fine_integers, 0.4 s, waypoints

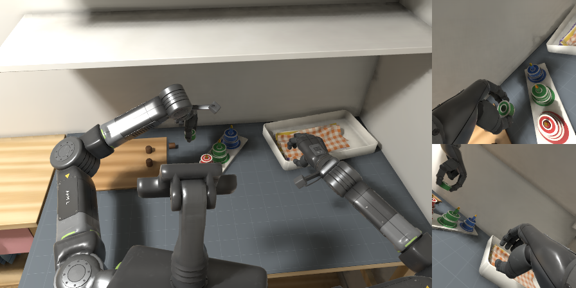R 626 -197 107, 54 30 -79, 69 38 61, 30, tips 15 24 124, 21 69 125, 4 69 125, -13 70 122, -28 72 109. L 636 132 126, 0 0 -100, -100 -10 0, 28, tips 15 -24 124, 24 -66 126, 6 -68 125, -10 -42 56, -22 -41 51. Base. Camera -198 -105 855, 73 14 -67, 19 -98 1
62640,-19728,10685,13756,23192,7972,3038,1504,2410,12416,2125,6948,12543,390,6948,12490,-1252,7024,12202,-2788,7159,10938,63588,13246,12551,23230,-21086,-37,2814,1456,-2389,12439,2376,-6636,12585,553,-6769,12506,-1048,-4248,5572,-2213,-4147,5086,0,0,0

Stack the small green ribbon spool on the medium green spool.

62651,-19785,10634,13751,23197,7969,3024,1501,2419,12416,2126,7013,12541,387,6954,12465,-1256,7036,12203,-2780,7165,10935,66519,5489,11711,23464,-20857,-67,1316,1558,-4190,12038,2222,-5565,12298,542,-5937,12229,-1048,-4344,5573,-2139,-4147,5162,-2,-1,2
